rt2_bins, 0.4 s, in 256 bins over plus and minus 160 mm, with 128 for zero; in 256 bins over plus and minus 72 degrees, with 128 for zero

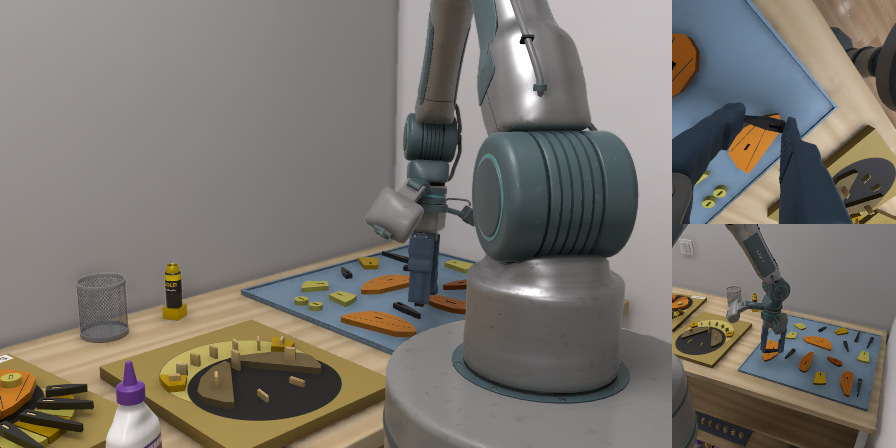R 449 -144 77, -10 12 -99, -68 72 16, 48. Base. Camera -499 519 472, 86 -46 -24, -47 -88 0

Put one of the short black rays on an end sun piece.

0 134 200 128 128 128 137 144 128 128 128
